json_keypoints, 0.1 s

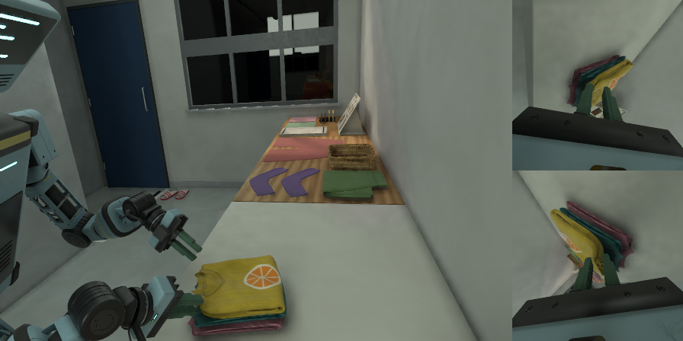R 513 -96 84, 65 53 -54, -62 -3 -78, 19. L 505 106 86, 69 -49 -53, 62 3 78, 18. Base. Camera 606 -664 556, 10 94 -31, 99 -13 -7
{"right": {"points": [434.7, -159.9, 148.4, 525.0, -95.2, 99.2, 500.8, -96.2, 68.8]}, "left": {"points": [421.5, 165.1, 149.8, 516.6, 107.0, 101.4, 492.8, 105.9, 71.2]}, "base": [0.0, 0.0, 0.000]}

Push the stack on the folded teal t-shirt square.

{"right": {"points": [430.7, -160.4, 147.9, 523.2, -97.2, 99.4, 494.6, -97.9, 64.8]}, "left": {"points": [421.6, 164.9, 149.7, 516.7, 106.9, 101.2, 492.9, 105.7, 71.0]}}
